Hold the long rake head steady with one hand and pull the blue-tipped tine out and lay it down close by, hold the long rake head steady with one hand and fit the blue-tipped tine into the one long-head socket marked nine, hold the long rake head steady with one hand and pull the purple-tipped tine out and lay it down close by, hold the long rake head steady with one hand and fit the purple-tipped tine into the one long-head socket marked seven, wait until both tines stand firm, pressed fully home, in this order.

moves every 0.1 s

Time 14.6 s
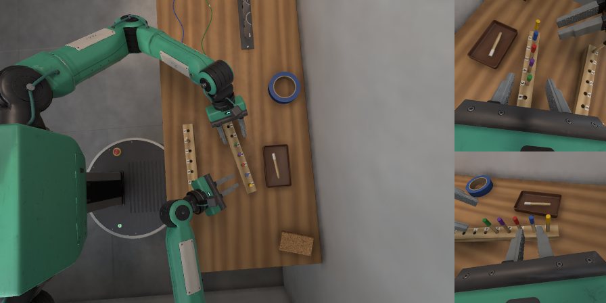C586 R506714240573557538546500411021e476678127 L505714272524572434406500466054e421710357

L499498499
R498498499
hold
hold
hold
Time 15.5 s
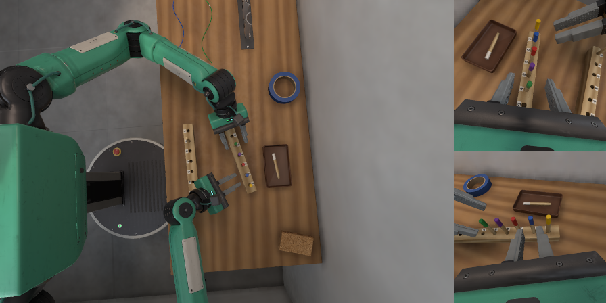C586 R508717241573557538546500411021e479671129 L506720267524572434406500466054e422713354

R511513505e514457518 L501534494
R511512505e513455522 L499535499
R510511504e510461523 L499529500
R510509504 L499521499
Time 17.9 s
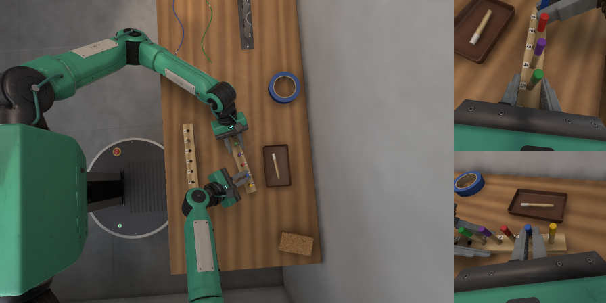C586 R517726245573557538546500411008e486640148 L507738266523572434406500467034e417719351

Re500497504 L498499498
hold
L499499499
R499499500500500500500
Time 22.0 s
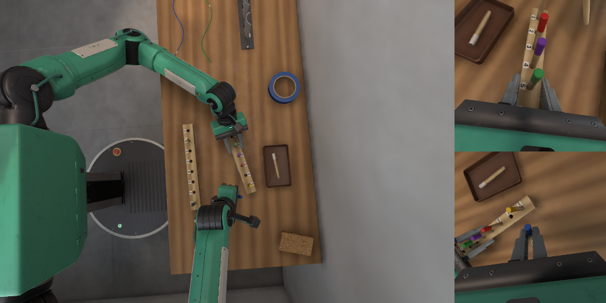C586 R506719228524595519487523403008e480626134 L507738266523571434406500467034e417719351

R491503490502509516500
R492505491502510516500
R492508493502510515500
R494510495502509515500
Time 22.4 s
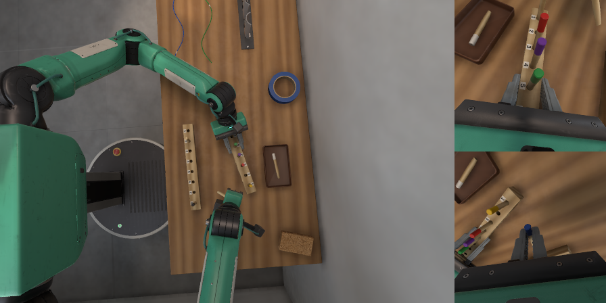C586 R503721224506598520470521407008e480630130 L507738266523571434406500467034e417719351

R494510496502509515500
R494510496502510516500e502516497
R494511496502510516500
R494510496501509515500
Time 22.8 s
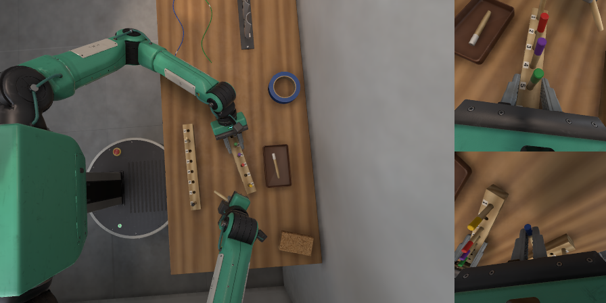C586 R501726223486596524453514413008e480637128 L507738266523571434406500467034e417719351

R494510496501509515500
R494510497502510515500
R495512497502509513500
R496514497501507511500
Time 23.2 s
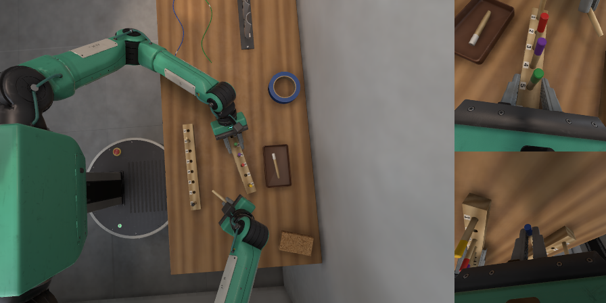C586 R499731222469590529439504421008e481645127 L507738266523571434406500467034e417719351

R497517498501504508500
R498519499501502504500
R498518500
R499514500500501500500
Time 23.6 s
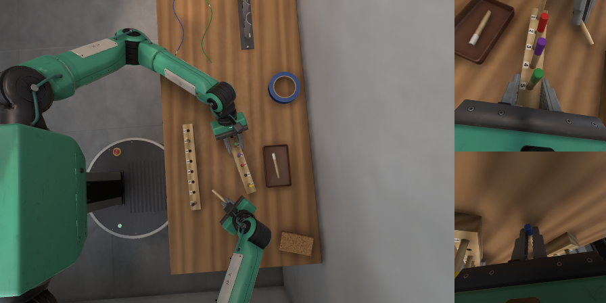C586 R498739221463587531436500423008e481652127 L507738266523571434406500467034e417719351

R499509500
R500504499500500500510
R499502499500500499506
hold
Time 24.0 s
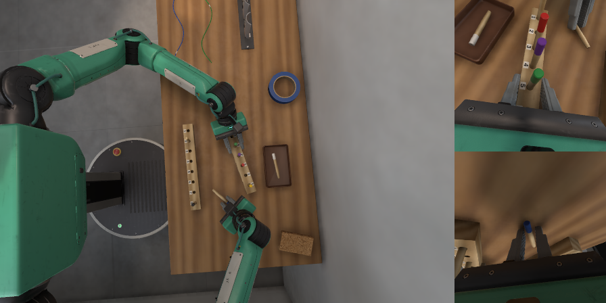C586 R498741221463587532435500424016e481654128 L507738266523571434406500467034e417719351

R500502500
R500502501500500500500
hold
hold
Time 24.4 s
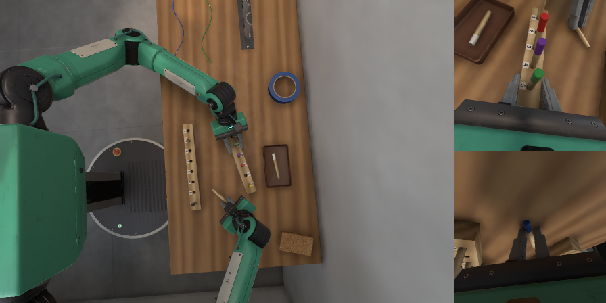C586 R498741221463587532435500424014e481654128 L507738266524571434406500467034e417719351

hold
hold
R500497500502500501500
R500492500504500504528
R501486498506500507500
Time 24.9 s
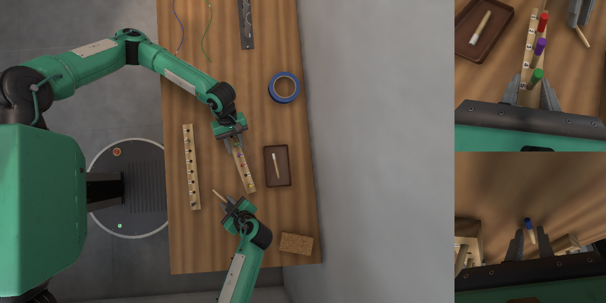C586 R498739221459584535435500424034e481655127 L507738266523571434406500467034e417719351

R502483497507500508500
R502485497506500507500
R502490497505499505500
R500495498503499503500
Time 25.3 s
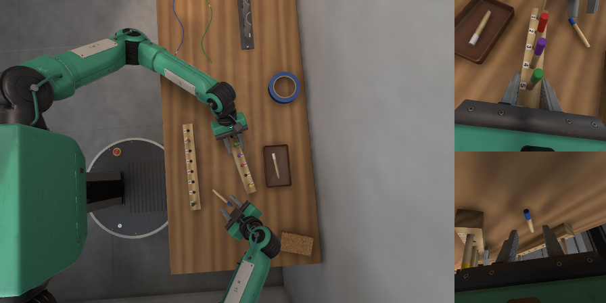C586 R499734220451577541436501423042e479657124 L507738266523571434406500467034e417719351

hold
hold
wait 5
R499506500 L499502499501500501520
R499512499
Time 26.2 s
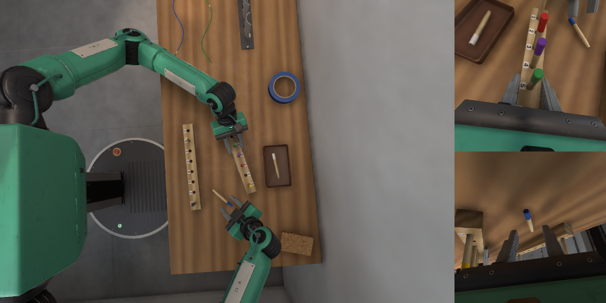C586 R499735220451577541436500423042e479658124 L507738266523571434406500467036e417719351

R500514499
R500512500 L499499500
R499509500 L499494500
R499506500 L499488501
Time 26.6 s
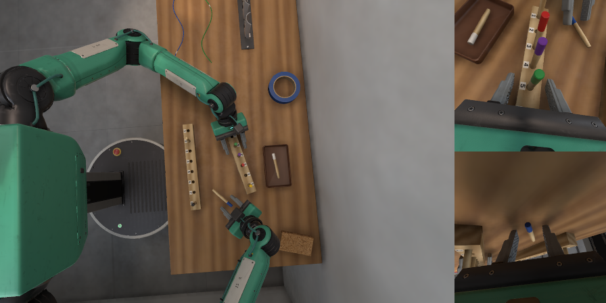C586 R500741220451577541436500423042e479662125 L507738265523572434406500467054e417719351

L497481504
R499501499500501500460 L495478509
R499501500500501500460 L492481520
R499501500500500499468 L488487532
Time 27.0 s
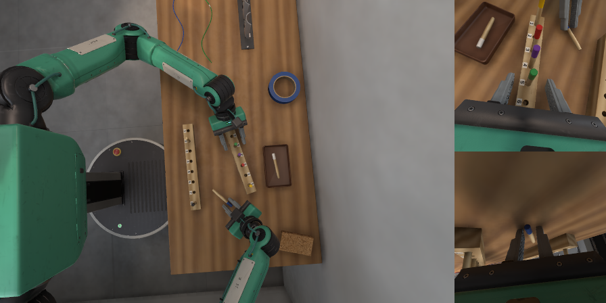C586 R500741220451576542435500424010e479662125 L505730270523572434406500467054e417715355

L484493542
L482497548
R499501501500500500500 L482499549e467485525
L482500548e467484522
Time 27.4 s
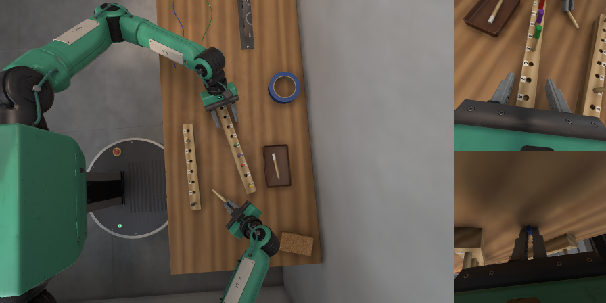C586 R500741220451577542436500424008e479662125 L498728290523572434406500467054e403708367

L483500546500500500500e470482520
L484499542e474482518
L488499531
L492499520
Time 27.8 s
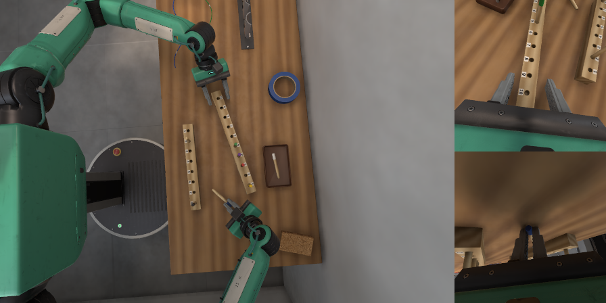C586 R500741220451577541436500424008e479662125 L491728308523571434406500467054e391700375

L496500509
hold
hold
hold
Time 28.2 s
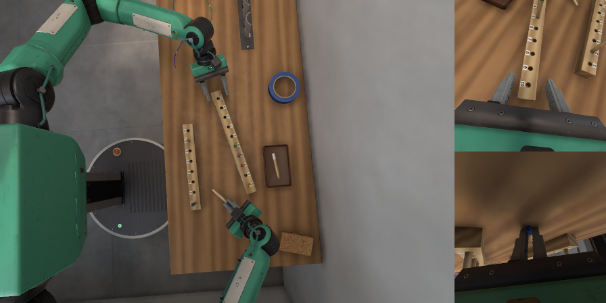C586 R500741220451577541436500423008e479662125 L490728311523572434406500467054e390699376

R499496499500499497500 L499502500
R499489499500497495500 L499507500
R500480501500494491500 L499512499
R500475504500492488500 L499515499
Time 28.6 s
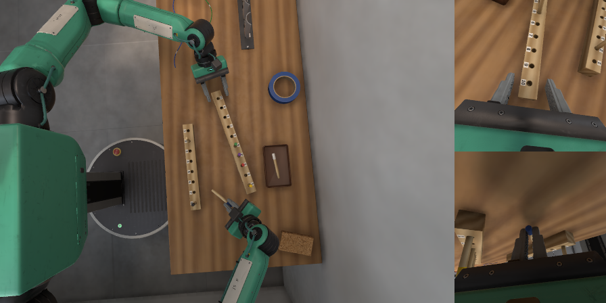C586 R500735221456581538441506420008e479658124 L491732311523572434406500467054e389700376

R499473510500491486500 L499515499
R499475515501490485500e504476508 L499513499
R500476519501490485500e505474513 L499509500
R499477520500490485500e505476515 L499505500
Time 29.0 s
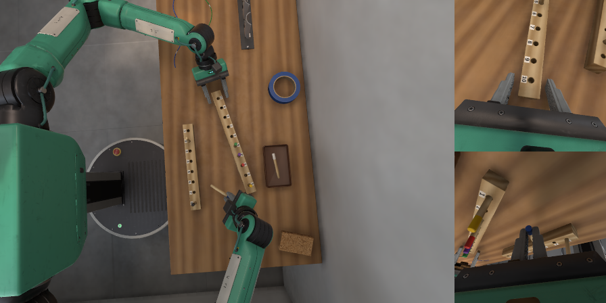C586 R500725228470589533456518412008e481647127 L490738311523572434406500467054e388702374

R499479521500490485500
R499479523501490484500 L499498499501500500460
R498484524501490484500 L499499499500500500460
R498489526500490485500 L499499499500500500460
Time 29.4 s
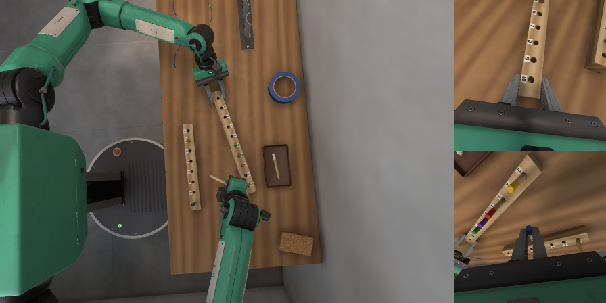C586 R500717238487594531476527407008e482638134 L490738311523572434406500467035e389702374

R497494528500490485500 L499499499500500500465
R497496530501490484500
R496498531501490484500 L499500499
R497498531501490485500 L499501499
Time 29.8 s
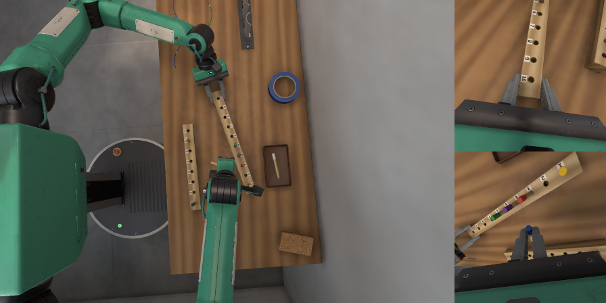C586 R499716252505595530497530405008e485632147 L490738311523572434406500467034e389702374

R497498531501490485500
R497498531500490485500
R496498531500490484500e500488535
R497497531501490484500e499490535
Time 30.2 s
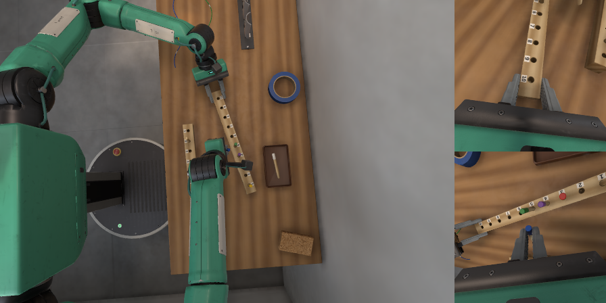C586 R498715266522592532519529406008e485627161 L490738311523572434406500467034e389702374

R496497531501490484500e498493534
R496497531501490485500e497495534
R497497532501490485500
R497497532501490484500
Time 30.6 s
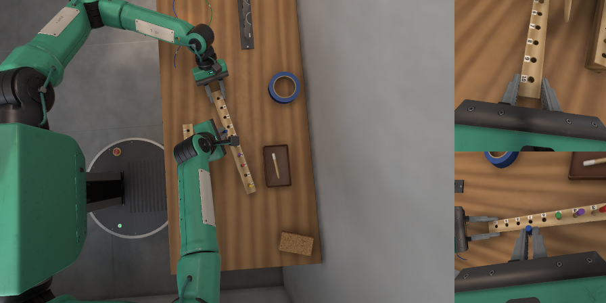C586 R497714281537585538539523411008e484624176 L490738311523572434406500467034e389702374

R496497532500490484500
R496496532500490485500e494501533
R496496532501490485500e494503530
R496497530501490485500e494505528
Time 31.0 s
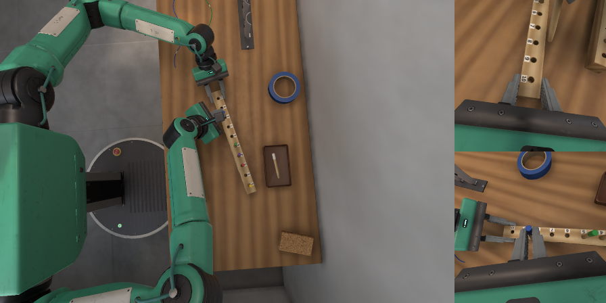C586 R495713297550574545558510419008e481626192 L490738311523572434406500467034e389702374

R496500525501490485500e494507526
R497502520501491486500
R498504512501493490500
R499504505500496494500
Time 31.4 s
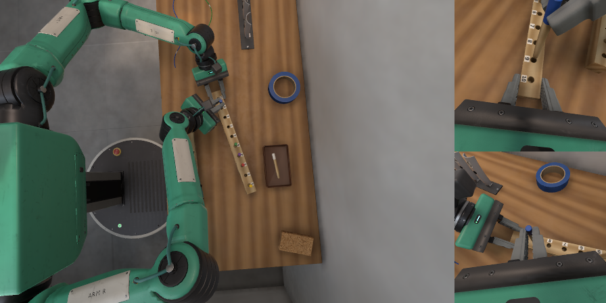C586 R494715303556565551567501426008e480628198 L490738311523572434406500467034e389702374

R499502500500498497500
R499500499
hold
hold
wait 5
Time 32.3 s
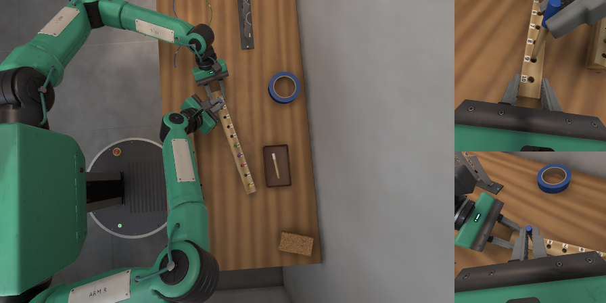C586 R494715303556564552568500426008e480629198 L490738311523572434406500467034e389702374

R499501499499500500500e503508497
R499503499499500501500e504512496
R500504499e504513496
R500504499e502509499
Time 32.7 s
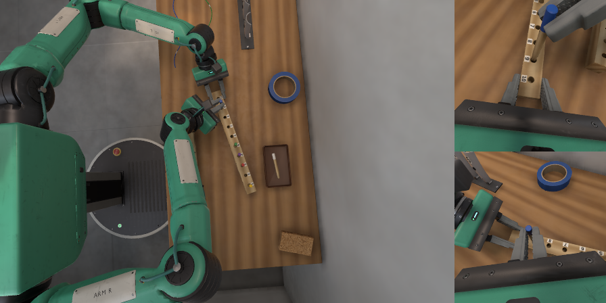C586 R494717303556566551568500426008e481633197 L490738311523572434406500467034e389702374

R499504499e501507501
R499504499e501506500
R499503499
hold
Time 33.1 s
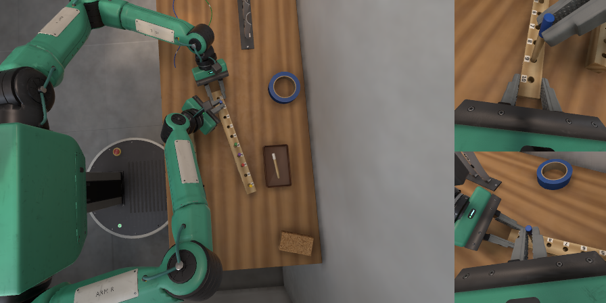C586 R494719303556565551568500426008e481635197 L490738311523572434406500467034e389702374

R499500499
hold
hold
R499503499
R499507499
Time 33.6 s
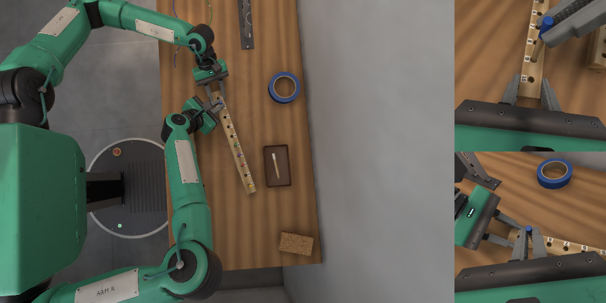C586 R494720303556565551568500426008e481636197 L490738311523572434406500467034e389702374

R499508499
R500508499499500501510
R500505499
R499502499500500500500
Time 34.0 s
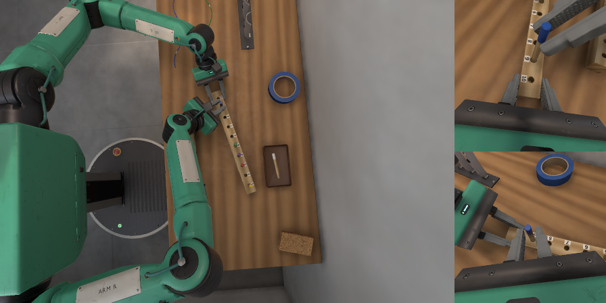C586 R494722303555566551568500426018e482638197 L490738311523572434406500467034e389702374

hold
R499497499
R500488499
R500480499e498484499
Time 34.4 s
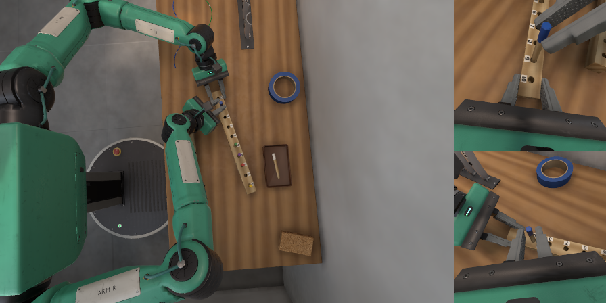C586 R494719303556566551568500426018e482637197 L490738311523572434406500467034e389702374

R500477500
R501477501
R503485502
R503494503
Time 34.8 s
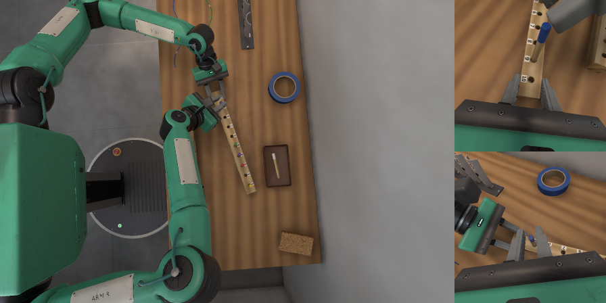C586 R495712304556566551568500426018e481630196 L490738311523572434406500467034e389702374

R502498502
hold
hold
R499499499500500500481
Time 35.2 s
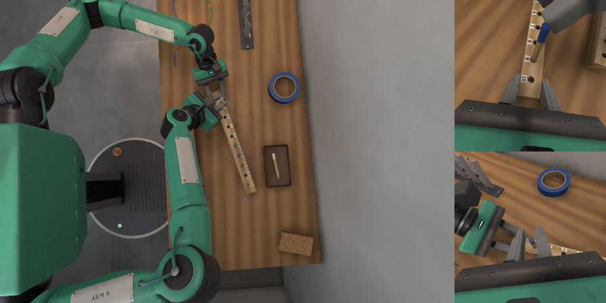C586 R496712305556566551568500426018e481630196 L490738311523572434406500467034e389702374

hold
hold
hold
R499500499
R499503499
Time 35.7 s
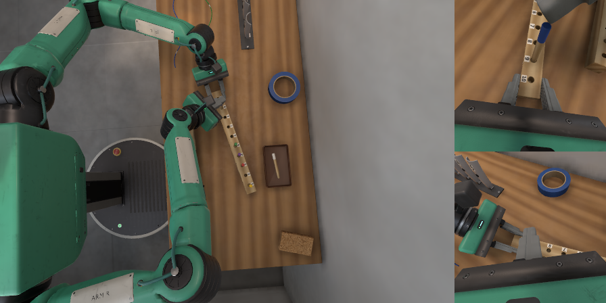C586 R496712305556566551568500426000e481630196 L490738311523572434406500467034e389702374

R499507499
R499509499
R499509499e500506503
R499511498e500506503
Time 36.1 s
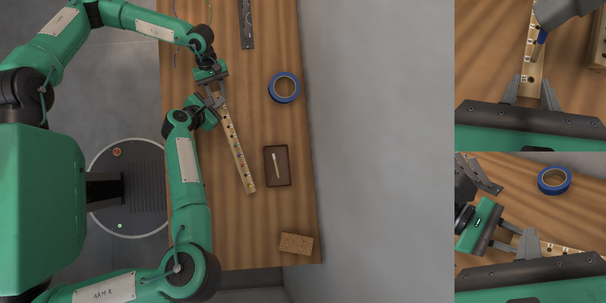C586 R496715305556565551568500426000e481633197 L490738311523572434406500467034e389702374

R499513498e500509504
R499515498e500510505
R500514499
hold
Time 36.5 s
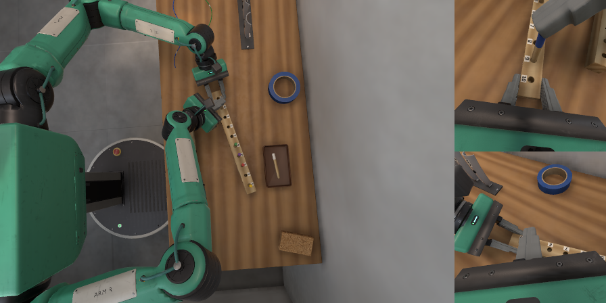C586 R496716305557564552568500426000e481634197 L490738311523572434406500467034e389702374

hold
R499504499
R499496498
R500493495
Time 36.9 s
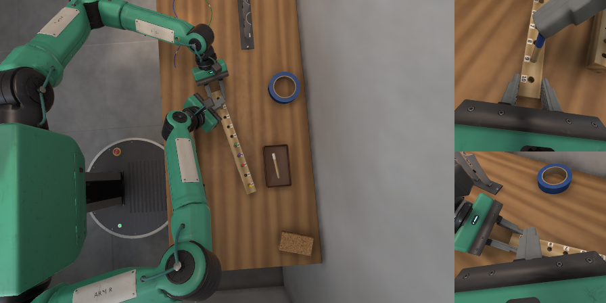C586 R495716305556565551568500426000e481634197 L490738311523572434406500467034e389702374

R501491489 L499501499500500500520
R502492476500502500500e503490484
R504493464500503500500e505489474
R505495453500504499500e507492465
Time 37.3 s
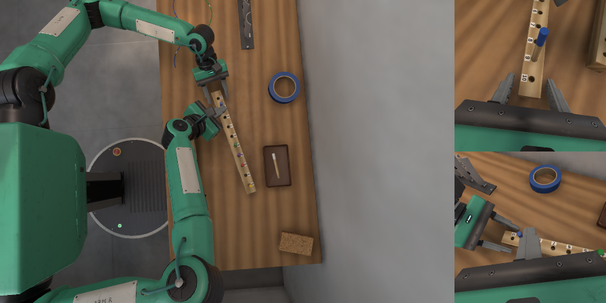C586 R497713295557566550566500425000e483630189 L490739311523572434406500467054e389703374

R506498447501505499500e507495460 L499497498
R507500446501505500500e506497457 L499493499
R507501446500504500521e504499456 L500488499
R506503449500504499500e502501460 L501480495501500500500
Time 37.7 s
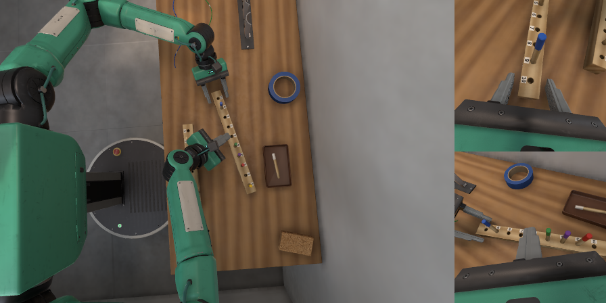C586 R500713272561565546561500421000e485628170 L491736311523572434406500467054e389702375

R504505454500504499500e501503464 L503474488502500500500
R503506465500503500500e500504473 L506474477504500501500
R502505477500502500500e500504482 L510477466506500502500
R501503488e500503492 L514480459507500503500
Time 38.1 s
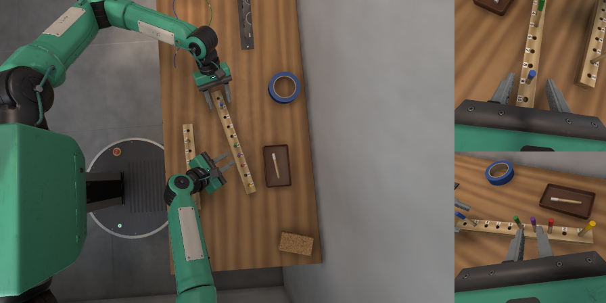C586 R502716257563564544557500418021e485629157 L494726301522576438406500467054e398702373

Re500501499 L516482455508500503500
L515483455507500502500
L513484459507500502500
L509487469505500501500
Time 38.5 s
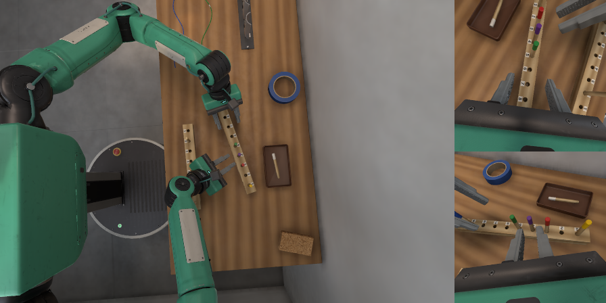C586 R502716256563564543557499418021e485629157 L501718283518583447406500467054e419704363

L505491479503500501500
L502495489
L500498496501500500500
hold
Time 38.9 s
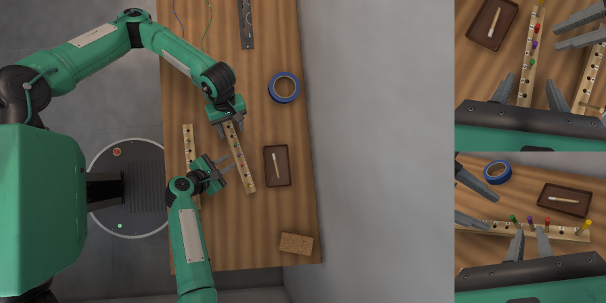C586 R502716256563564543557499418021e485629157 L502716277517585450406500467054e425704359

hold
R502504501 L501507493
R506508504 L504515487
R509511505 L504523487
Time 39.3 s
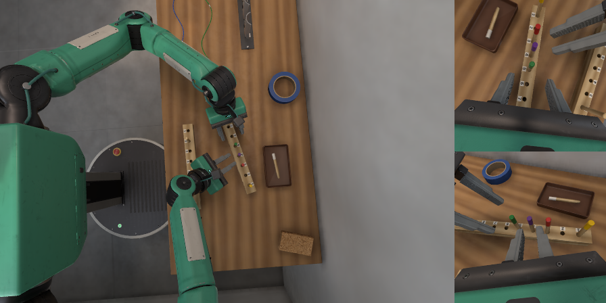C586 R504718257563564543557499418021e486631158 L503719275518585450406500467054e426706357

R510512506e502510508 L503529490
R510512507e502510509 L501532494
R509510506e502510507 L499531498
R507509504e502509504 L499524500
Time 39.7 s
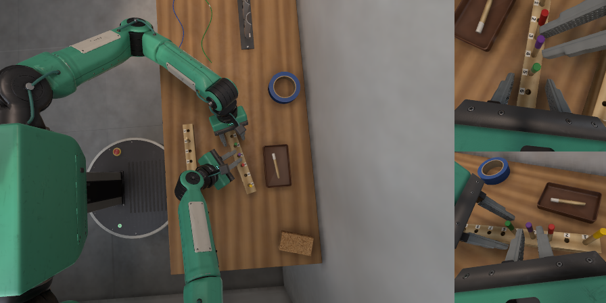C586 R509723260563564543557499418021e487635161 L504733272517585450406500467054e423711355

R505507503e501507505 L499516499
R503503502 L499509499
R501501501 L499504499
hold
